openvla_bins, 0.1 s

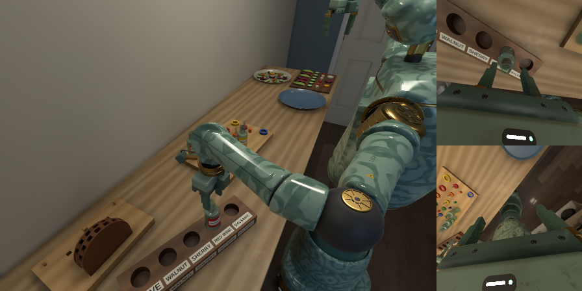R 500 -477 914, 2 79 61, 93 -23 27, 110. L -15 150 615, 0 78 62, 55 -52 65, 50. Base. Camera 653, -2 -79 -61

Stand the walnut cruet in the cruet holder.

128 128 128 128 128 128 255 133 113 137 130 128 131 117 128 128 128
